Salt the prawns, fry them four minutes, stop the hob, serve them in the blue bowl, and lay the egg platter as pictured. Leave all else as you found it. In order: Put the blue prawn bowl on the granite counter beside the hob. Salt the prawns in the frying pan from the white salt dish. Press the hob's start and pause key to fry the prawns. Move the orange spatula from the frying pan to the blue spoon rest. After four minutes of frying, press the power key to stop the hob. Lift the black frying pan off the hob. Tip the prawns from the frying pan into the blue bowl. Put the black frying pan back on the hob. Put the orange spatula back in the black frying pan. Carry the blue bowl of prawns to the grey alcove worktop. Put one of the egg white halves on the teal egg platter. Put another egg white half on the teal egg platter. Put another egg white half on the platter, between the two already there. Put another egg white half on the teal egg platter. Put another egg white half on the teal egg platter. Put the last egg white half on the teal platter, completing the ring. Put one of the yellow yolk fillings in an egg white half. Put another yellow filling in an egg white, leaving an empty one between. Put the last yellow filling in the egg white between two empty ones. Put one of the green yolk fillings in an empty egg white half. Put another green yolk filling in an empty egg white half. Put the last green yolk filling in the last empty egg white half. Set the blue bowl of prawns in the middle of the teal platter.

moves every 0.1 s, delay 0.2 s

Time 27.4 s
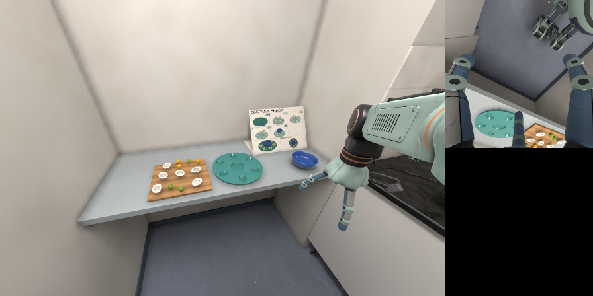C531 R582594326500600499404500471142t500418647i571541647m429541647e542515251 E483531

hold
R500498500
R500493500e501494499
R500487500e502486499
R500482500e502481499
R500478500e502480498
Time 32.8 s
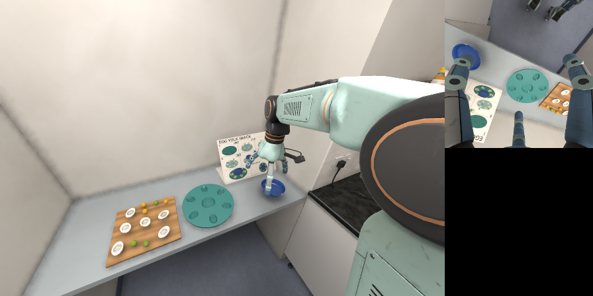C531 R541595356500600500405500470142t500418647i571541647m429541647e543516268 E483531

B527465472
B525468473
B523471476
B520475480
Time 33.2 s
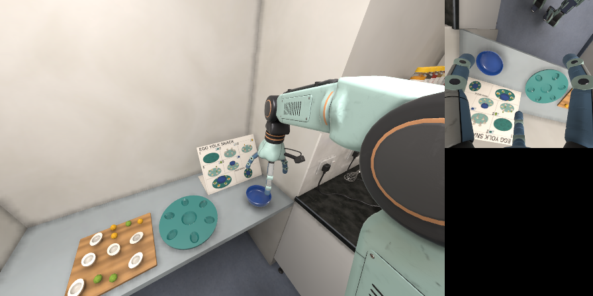C531 R541595355500600500405500470142t500418647i571541647m429541647e543516268 E483531

B517479483
B513484486
B509489490
B505494495
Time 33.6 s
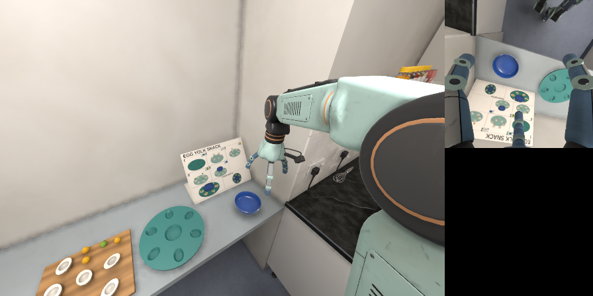C531 R541595355500600500405500470142t500418647i571541647m429541647e544516269 E483531

hold
hold
hold
hold
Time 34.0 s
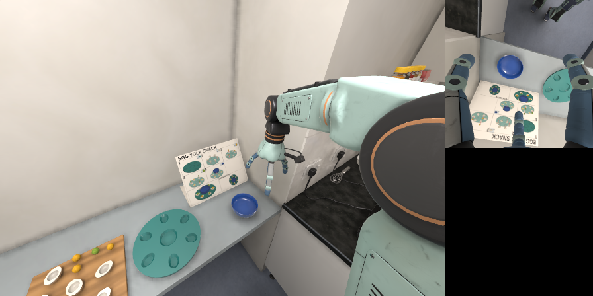C531 R541595355500600500405500470142t500418647i571541647m429541647e545516270 E483531

hold
Rt500499499i501501499m499501499
Rt500492496i507504496m493504496
Rt500482489i516509490m484509490
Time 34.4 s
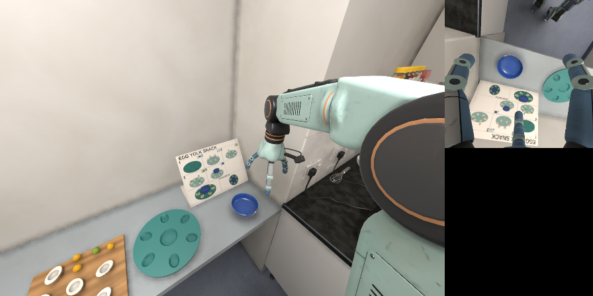C531 R541595355500600500405500470142t500418647i571541647m429541647e545516270 E483531

Rt500477484i521512485m479512485
Rt500480484i518510485m482510485
Rt500489490
Rt500496496i505503495m495503495
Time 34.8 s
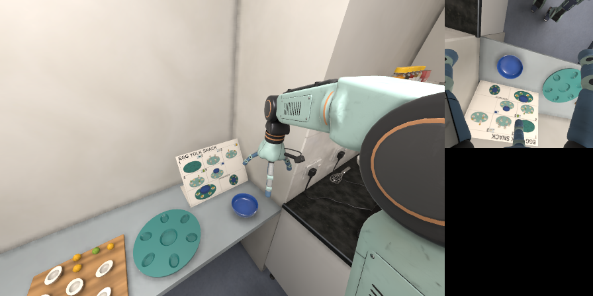C531 R541595355500600500405500470142t500397633i588551636m412551636e545516270 E483531

Rt500500499
hold
E494506
E475526
E453548
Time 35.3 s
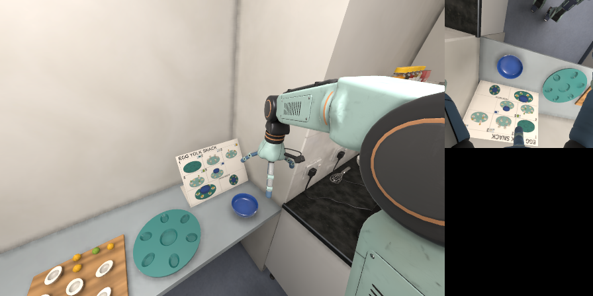C531 R541595356500600500405500470142t500392627i594554629m406554629e545516270 E483531

E443559
E453548
hold
hold
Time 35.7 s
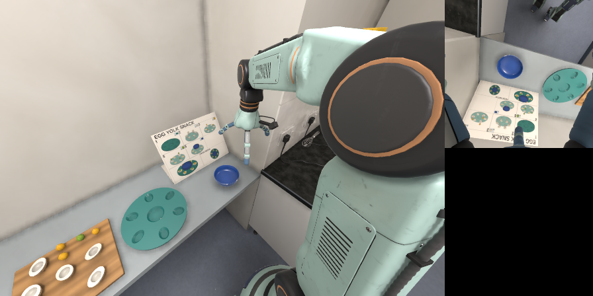C542 R517591363500600500412500453142t500392627i594554629m405554629e536512279 E472542

hold
hold
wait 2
R495516506t500503503i498499502m502499502
R491533513t500513511i488493509m512493509
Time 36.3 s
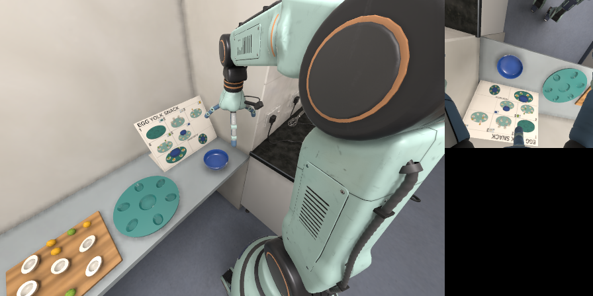C546 R508589364500600500415500447142t500392627i594554629m405554629e533511282 E468546

R487543519500501500500
R486546520t500511509i490495507m510495507
R486548519t500505504i495497504m505497504
R486549519501501500500t500501500i495497503m505497503
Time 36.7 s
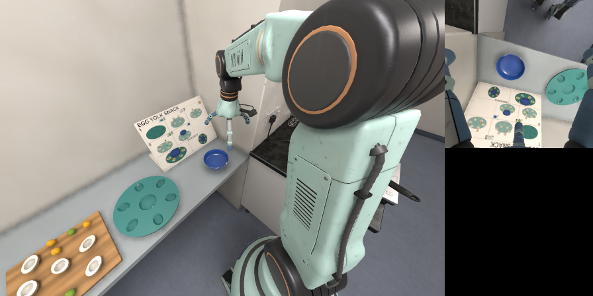C546 R506599368500600499415500448142t500399634i588551635m412551635e530513290 E468546

R486549520t500505501i491494505m509494505
R486547520501501501500t500501500i499500500m501500500
R486548520i502501499m498501499
R486547519t500498500
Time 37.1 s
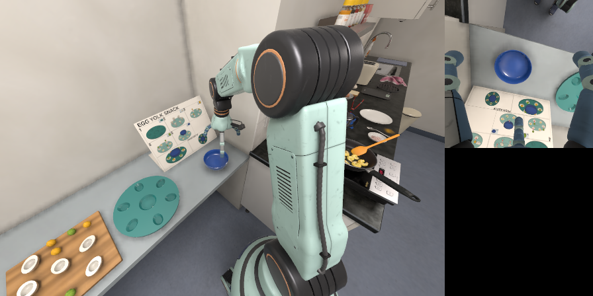C546 R499622378501600499414500449142t500407639i578545641m422545641e524521305 E468546

R488540516501501500500i502501499m498501499
R491531513
R495516507
R499505502
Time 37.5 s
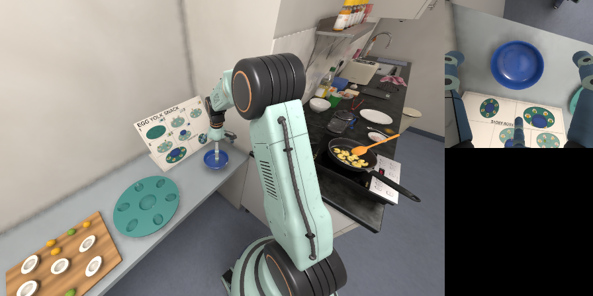C546 R493642385500600499413500450142t500407640i580546640m420546640e518531318 E468546

hold
hold
E498499
E481494
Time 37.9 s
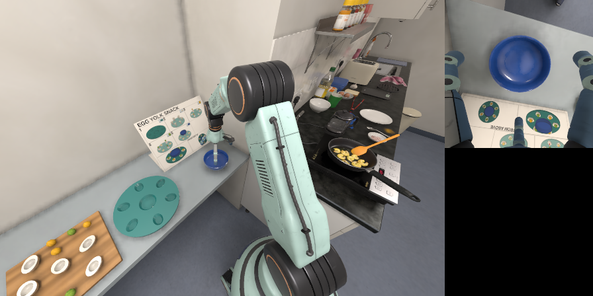C546 R492647388500600500413500450142t500407640i580546640m420546640e516534321 E468546

E452485
E421476
E400469
E397468
